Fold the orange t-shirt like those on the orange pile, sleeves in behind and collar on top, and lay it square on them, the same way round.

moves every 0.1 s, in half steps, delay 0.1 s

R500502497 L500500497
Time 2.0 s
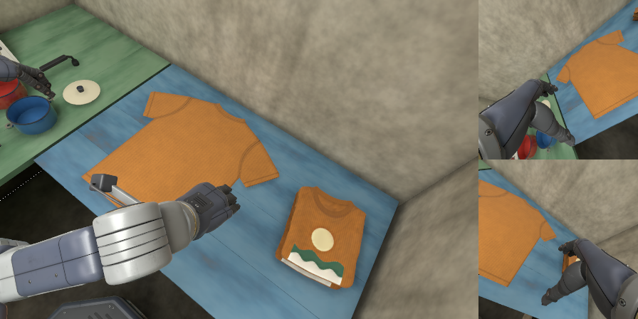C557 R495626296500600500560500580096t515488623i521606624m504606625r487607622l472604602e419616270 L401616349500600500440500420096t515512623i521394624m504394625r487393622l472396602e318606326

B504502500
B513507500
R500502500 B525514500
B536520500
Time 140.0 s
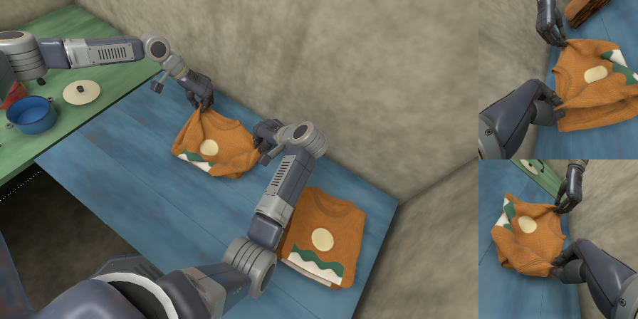C557 R535669371502599514443489581000t517541625i523554627m505549626r488547621l472548609e520644279 L487669405503600509401501516000t515461625i522446626m503447626r487453621l472451610e388612381

R490482487505500494500 L490484487506500495500
R485474481508500494500 L485476481508500494500
R484470479511500494500 L484470479509500493500
R486468478509500493500 L484468479509500493500
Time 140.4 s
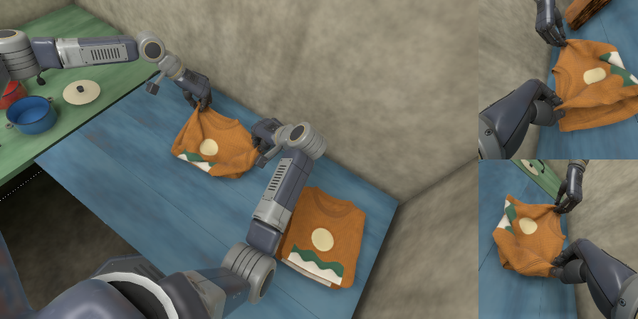C557 R534667370505598517443489581000t517541625i523554627m505549626r488547621l472548609e520645276 L485666404505599512401503516000t515461625i522446626m503447626r487453621l472451610e383611381

R484468477509500493500 L484468479509500493500
R484468477511500491500 L484470479509500493500e466484496
R486470478509500493500 L484470479509500493500
R486474483508500494500 L486474483509500493500
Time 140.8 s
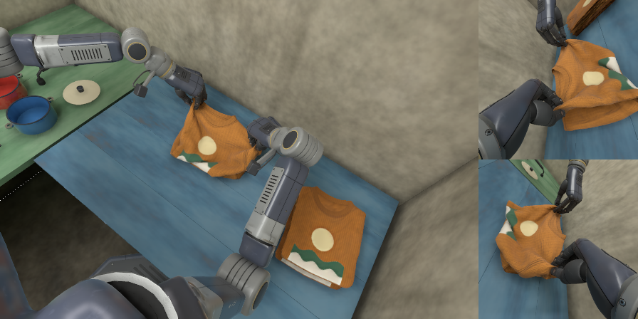C557 R531658365511596526442485580000t517541625i523554627m505549626r488547621l472548609e517649271 L482658399511597520402508516000t515461625i522446626m503447626r487453621l472451610e375609380

R489480486506500495500 L489480486506500495500
R494488489 L493490491503500498500
hold
hold
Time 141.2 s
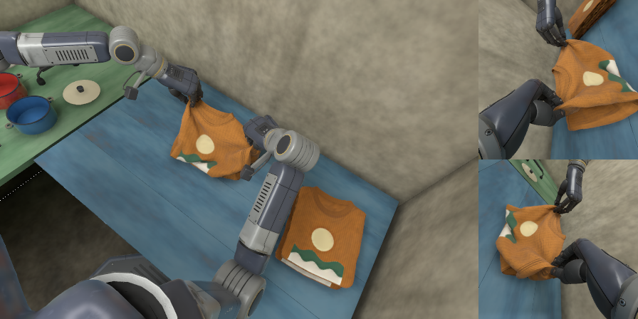C557 R528654362515594530441484579000t517541625i523554627m505549626r488547621l472548609e516651269 L480654397515596525402511517000t515461624i522446626m503447626r487453621l472451610e371607378

hold
hold
hold
R497502500
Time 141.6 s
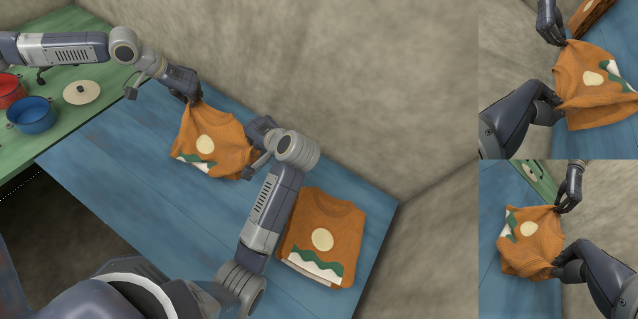C557 R529654362514594530441484579000t517541625i523554627m505549626r488547621l472548609e516651269 L480654397515596525402511517000t515461624i522446626m503447626r487453621l472451610e371607378

hold
hold
hold
hold
B494500500
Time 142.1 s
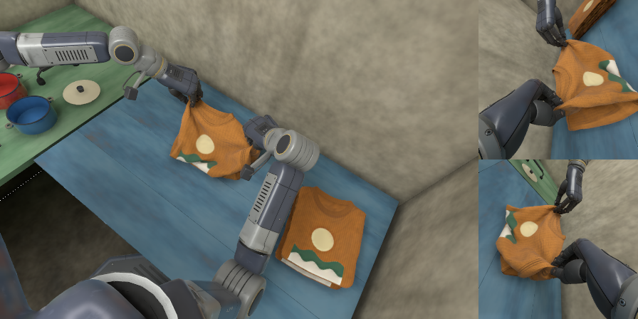C557 R528654362514594530441484579000t517541625i523554627m505549626r488547621l472548609e516651269 L480654397515596525402511517000t515461624i522446626m503447626r487453621l472451610e371607378

B482499499
R498498494502500499500 B468499499
B456498498
B447498498
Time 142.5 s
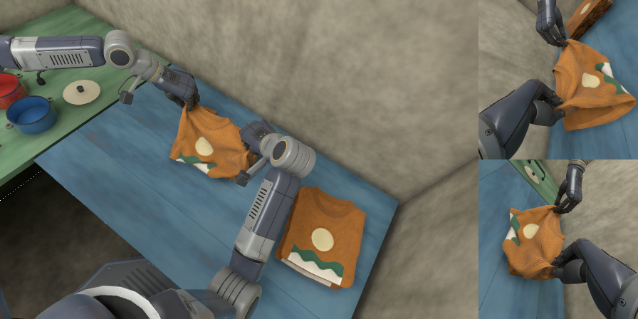C557 R525654357514594530441484579000t517541625i523554627m505549626r488547621l472548609e511651263 L476654391515596525402511517000t515461624i522446626m503447626r487453621l472451610e367607372

R499500498 B442498498
B440498498
B440498497
B443498497
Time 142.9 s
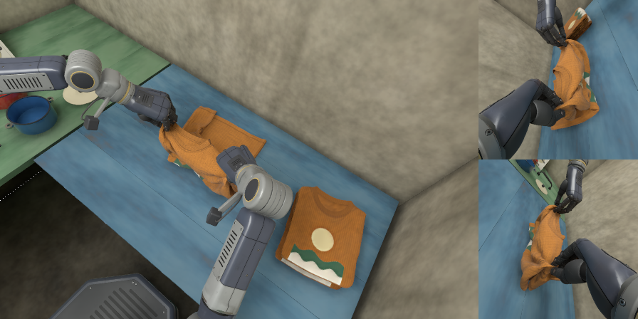C557 R511654335515594530442484580000t517541625i523554627m505549626r488547621l472548609e497651242 L463654370515596525402511518000t515461624i522446626m503447626r487453621l472451610e353607352

B450498498
B460498499
B472499499
B485500499
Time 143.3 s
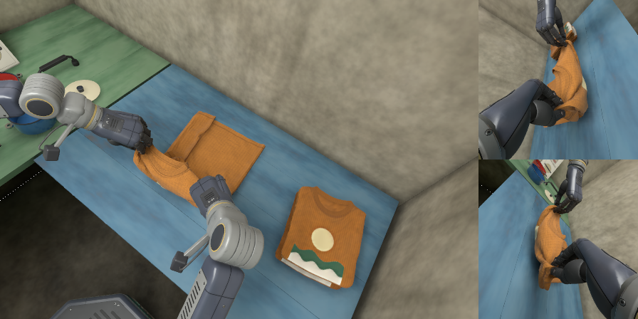C557 R498653315515594530442484580000t517541625i523554627m505549626r488547621l472548609e485651223 L450653351516596525402511518000t515461624i522446627m503447626r487453621l472451610e341607334

hold
hold
hold
hold
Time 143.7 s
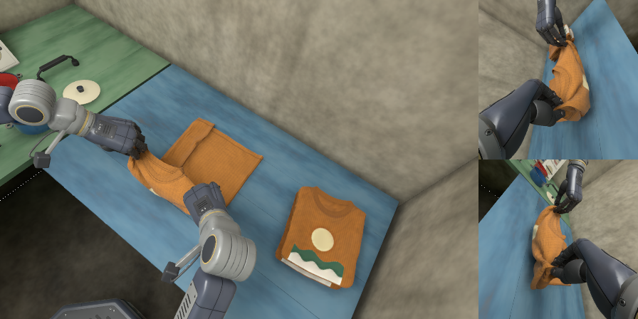C557 R497654313515594530443484580000t517541625i523554627m505549626r488547621l472548609e482651220 L449654348516596525402511519000t515461624i522446627m503447626r487453621l472451610e339607332

hold
hold
hold
hold
